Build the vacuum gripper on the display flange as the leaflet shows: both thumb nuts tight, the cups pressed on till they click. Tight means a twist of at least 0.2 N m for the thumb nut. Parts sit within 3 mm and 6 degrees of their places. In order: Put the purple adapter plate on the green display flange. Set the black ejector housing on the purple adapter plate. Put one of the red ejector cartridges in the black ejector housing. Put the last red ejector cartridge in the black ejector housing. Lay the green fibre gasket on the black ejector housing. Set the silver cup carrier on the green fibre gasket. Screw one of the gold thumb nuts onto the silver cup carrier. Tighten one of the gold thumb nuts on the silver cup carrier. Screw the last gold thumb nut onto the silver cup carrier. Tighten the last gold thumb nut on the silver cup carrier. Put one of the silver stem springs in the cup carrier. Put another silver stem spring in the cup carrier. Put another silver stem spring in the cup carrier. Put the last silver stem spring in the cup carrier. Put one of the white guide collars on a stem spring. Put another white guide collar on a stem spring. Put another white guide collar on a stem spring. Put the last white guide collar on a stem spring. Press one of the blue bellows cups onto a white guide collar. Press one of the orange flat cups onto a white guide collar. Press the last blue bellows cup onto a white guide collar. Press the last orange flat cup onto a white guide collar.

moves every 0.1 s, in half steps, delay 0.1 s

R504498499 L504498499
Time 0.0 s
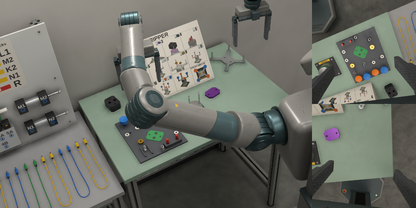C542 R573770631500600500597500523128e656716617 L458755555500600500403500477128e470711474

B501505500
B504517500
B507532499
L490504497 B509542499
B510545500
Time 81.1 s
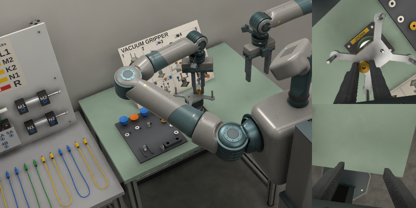C542 R577800608500600500589500545084e659728631 L513811602500600500401500517022e448746548

L499498498500640500500
L499498498500640500500e498524505
L499498498500642500500
L499498498500642500500
L499498498500642500500e498524505
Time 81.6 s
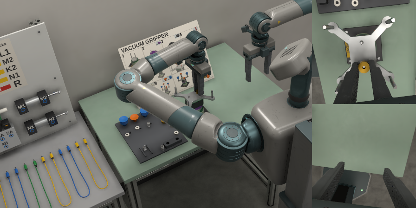C542 R577800608500600500589500545084e659728631 L513811601500600500459500591022e447751549

L499498498499642498500
L497498499499642498500
L497498499500640500500e499520504
L497498499500640500500
L498498501500640500500
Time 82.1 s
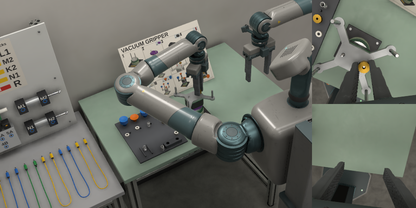C542 R577800608500600500589500545084e659728631 L513811601500600500553500585022e447755550

L498498501500642500500
L498498501500642500500e503520508
L500498500502642499500
L500498500502642499500
L500498500502642499500
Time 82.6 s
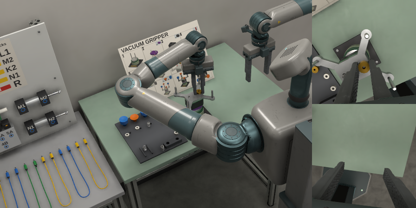C542 R577800608500600500589500545084e659728631 L513811601500600499600500503022e447759551

L500498500500618500500e499514503
L500498500500576500500
hold
hold
hold
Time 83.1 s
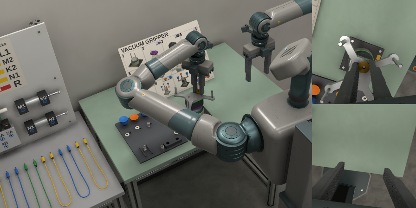C542 R577800608500600500589500545084e659728631 L513811601500600500583500444022e447762552

hold
L500496500500498500510
hold
hold
hold
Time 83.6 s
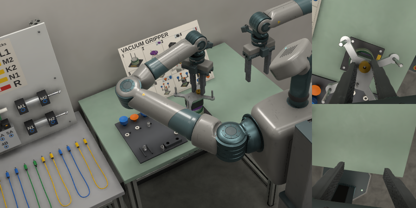C542 R577800608500600500589500545084e659728631 L513810602500600500583500443032e447761552

L501498497500494500500
L501500497500458500500
L501500497500414500500
L501498497500380500500
L501498497500364500500e498482494
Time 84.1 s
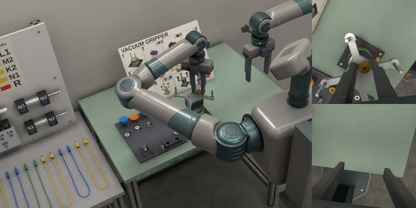C542 R577800608500600500589500545084e659728631 L513811602500600499594500467032e447761552

L502498499500360500500
L502498499500358500500
L502498499501358502500
L501498497501360502500e501482497
L501498497501360502500
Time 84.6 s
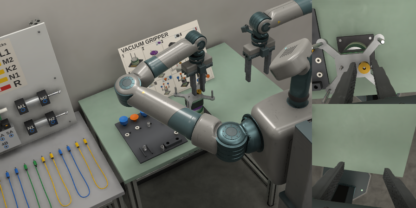C542 R577800608500600500589500545084e659728631 L513811602500600499580500560032e447757551

L501498497500360500500
L501498497500358500500e500478494
L501498497500358500500
L501498497500358500500
L501498497500358500500
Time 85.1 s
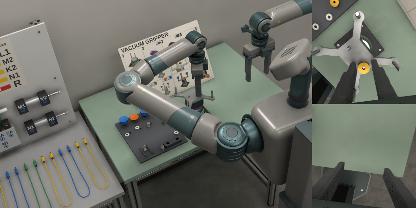C542 R577800608500600500589500545084e659728631 L513811602500600500495500600032e447753550

L501498497500358500500e503478497
L500498500501360502500
L500496500501360502500
L502498499500360500500
L501498497500358500500e505474496
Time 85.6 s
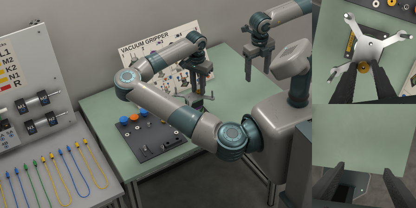C542 R577800608500600500589500545084e659728631 L513810602500600500415500552032e447749549

L501498497500358500500
L501498497500358500500
L501498497500360500500
L501498497500360500500
L501498497500358500500e507472495
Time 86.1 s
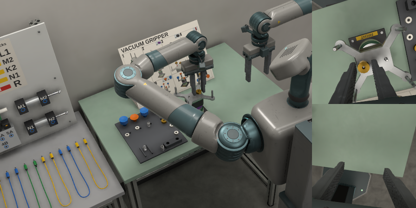C542 R577800608500600500589500545084e659728631 L513811602500600500409500458032e448744548

L501498497500358500500
L502498499500358500500
L501498497500360500500
L502498499500366500500
L501498497500402500500
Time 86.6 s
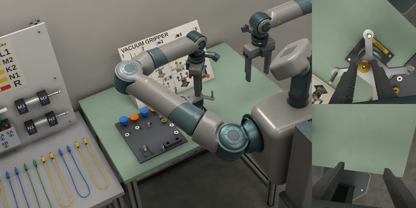C542 R577800608500600500589500545084e659728631 L513811602500600499485499401032e449738546

hold
hold
hold
hold
L502498499500500500468
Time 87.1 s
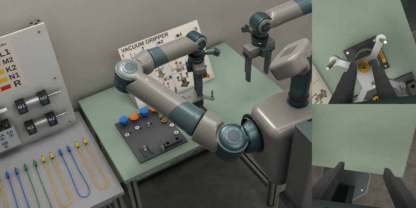C542 R577800608500600500589500545084e659728631 L513811601500600499518499402032e449736546

hold
hold
hold
L500498500501506502500
L500498500502544499500e498506501
L500498500502586499500
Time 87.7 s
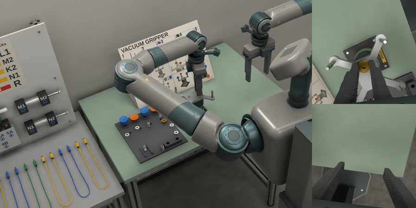C542 R577800608500600500589500545084e659728631 L513811601500600499517499401022e449736546

L502498499502620499500
L502498499502636499500
L502498499502640499500e494528506
L502498499502640499500
L501498497502640499500
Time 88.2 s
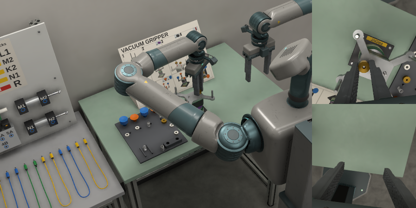C542 R577800608500600500589500545084e659728631 L513811602500600499439500421022e449740547

L501498497500642500500
L501498497500642500500e496524506
L499498498500642500500
L499498498499640498500
L499498498499642498500
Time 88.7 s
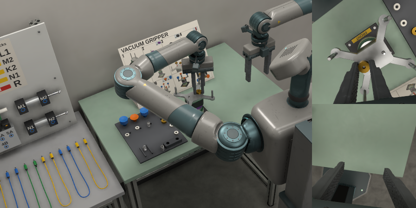C542 R577800608500600500589500545084e659728631 L513811602500600500400500507022e448745548

L499498498499642498500e498526507
L499498498500642500500
L499498498500640500500
L499498498500640500500
L499498498500640500500e498524505
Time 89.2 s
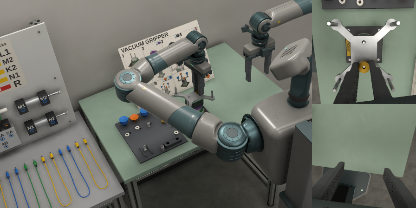C542 R577800608500600500589500545084e659728631 L513811601500600500450500587022e447750549

L499498498500642500500
L497498499500642500500
L497498499500642500500e500524506
L497498499500642500500
L497496499500640500500
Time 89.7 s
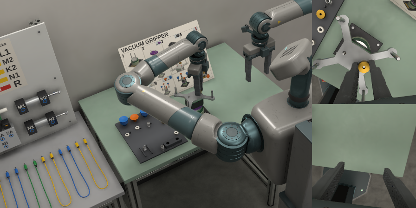C542 R577800608500600500589500545084e659728631 L513811601500600500545500589022e447755550

L498496501500640500500e503520508
L498496501500640500500
L498496501500642500500e502516506
L500496500500642500500
L500496500500642500500
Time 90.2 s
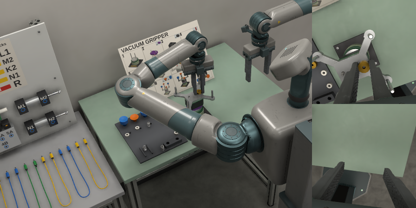C542 R577800608500600500589500545084e659728631 L513811601500600500599500513022e447759551

L500496500500634500500e502516506
L500496500500598500500
hold
hold
L500496500500506500500
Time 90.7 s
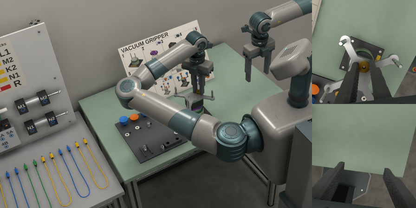C542 R577800608500600500589500545084e659728631 L513811601500600500583500444022e447762552

hold
hold
hold
L500496500500498500510
hold
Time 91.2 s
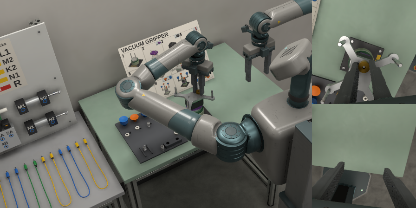C542 R577800608500600500589500545084e659728631 L513811601500600500582500443025e447762552

hold
hold
L501498497500476500500
L501498497500434500500
L501498497500396500500
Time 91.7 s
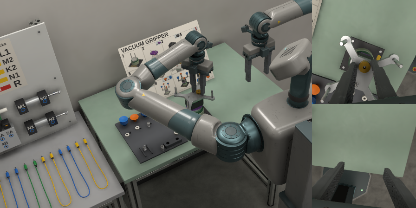C542 R577800608500600500589500545084e659728631 L513810602500600500585500448032e447762552

L502498499500372500500e499484496
L502498499500362500500
L501498497500360500500
L501500497500358500500
L501498497500358500500e501480496
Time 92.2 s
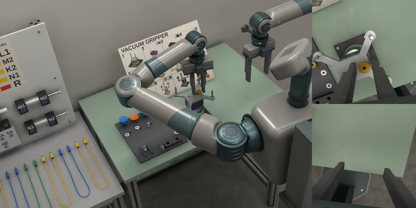C542 R577800608500600500589500545084e659728631 L513810602500600500594500533032e447759551

L501498497500358500500
L501498497500358500500
L501498497501360502500
L501498497500360500500e504480499
L502498499500360500500
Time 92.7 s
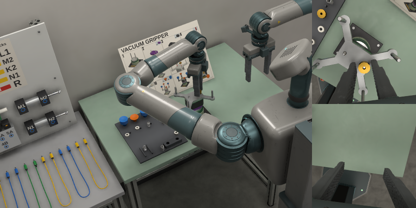C542 R577800608500600500589500545084e659728631 L513811601500600500525500597032e447755550

L502498499500358500500
L501498497500358500500e503476497
L501498497500358500500
L499498498500358500500
L499498498500358500500e503480497
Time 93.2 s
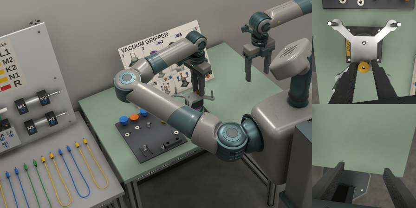C542 R577800608500600500589500545084e659728631 L513810601500600500433500574032e447750549

L500498500500358500500
L502496499500360500500e505474496
L503498497500360500500
L501498497500360500500
L501498497500358500500e505476496
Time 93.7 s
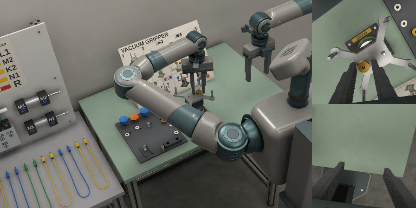C542 R577800608500600500589500545084e659728631 L513810602500600500401500486032e448745548

L502498499500358500500
L502498499500358500500
L501498497500360500500e508474497
L501498497500360500500
L501498497500360500500
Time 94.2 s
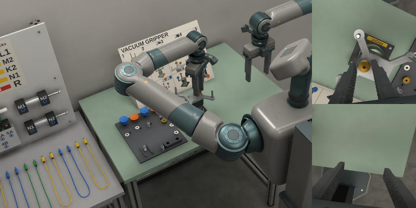C542 R577800608500600500589500545084e659728631 L513811602500600499457499410032e449740547

L501498497500382500500
L501498497500424500500
hold
L502498499502488499500
hold
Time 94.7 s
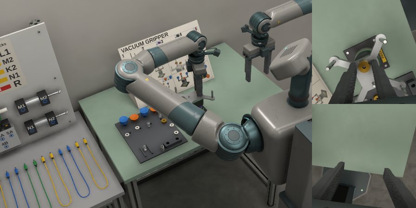C542 R577800608500600500589500545084e659728631 L513811601500600499518499402032e449737546

hold
L501498497500500500468
hold
hold
hold
L500498500500524500500
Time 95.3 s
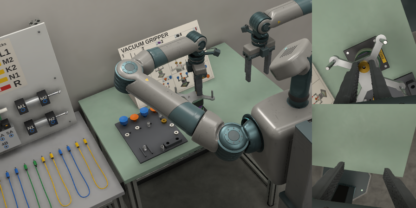C542 R577800608500600500589500545084e659728631 L513811601500600500519500402022e449737546

L500498500500566500500e499510504
L500498500500606500500
L500498500500630500500
L500498500500638500500
L499498498500642500500e494528508
